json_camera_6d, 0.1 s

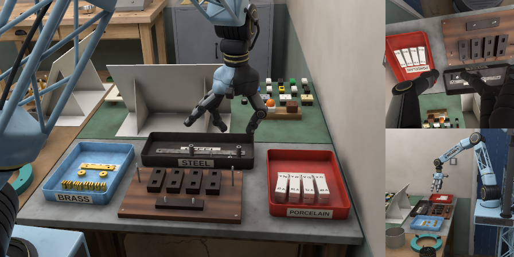R 116 -7 998, 6 86 50, -95 -11 30, 49, tips 0 -37 176, 30 125 156, 0 35 178, -30 124 157. Camera 686, -6 -86 -50
{"arm": {"position": [0.116, -0.007, 0.998], "rotation": [-0.312, 0.493, -0.812, -0.948, -0.106, 0.300], "gripper": 0.049, "thumb": [0.000, -0.037, 0.176], "index": [0.030, 0.125, 0.156], "middle": [0.000, 0.035, 0.178], "ring": [-0.030, 0.124, 0.157]}}

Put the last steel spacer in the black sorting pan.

{"done": true}
